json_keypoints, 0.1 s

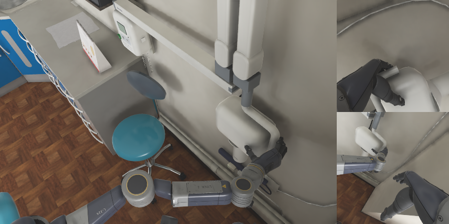R 461 -125 1289, 0 0 -100, 100 0 0, 96, tips 15 -12 123, 21 106 124, 4 106 125, -13 107 122, -28 104 102. L 812 50 1117, 57 75 -34, -79 61 0, 92, tips 16 7 124, 21 -103 125, 4 -98 125, -13 -97 121, -27 -103 103. Camera 345 -206 1979, 29 56 -78, 77 -62 -15
{"right": {"points": [461.2, -125.1, 1408.8, 402.9, -124.8, 1288.9, 518.9, -124.8, 1288.6], "thumb": [14.9, -12.0, 123.1], "index": [21.1, 105.6, 124.2], "middle": [3.9, 106.3, 125.3], "ring": [-12.6, 106.7, 121.6], "little": [-28.2, 104.3, 102.2]}, "left": {"points": [743.6, -39.8, 1157.7, 767.9, 84.1, 1117.3, 857.0, 15.6, 1117.1], "thumb": [15.6, 7.0, 124.2], "index": [21.2, -102.8, 125.2], "middle": [4.0, -98.2, 125.4], "ring": [-12.6, -96.5, 121.5], "little": [-27.4, -102.5, 103.2]}}

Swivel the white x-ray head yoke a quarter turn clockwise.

{"right": {"points": [461.5, -122.4, 1408.9, 403.3, -122.4, 1289.0, 519.3, -122.4, 1288.8]}, "left": {"points": [744.8, -32.2, 1156.7, 773.7, 87.5, 1116.4, 851.9, 28.6, 1116.1], "thumb": [14.6, -1.0, 125.2], "index": [21.2, -100.7, 125.2], "middle": [4.0, -98.0, 125.4], "ring": [-12.6, -95.5, 121.5], "little": [-27.6, -101.1, 103.9]}}
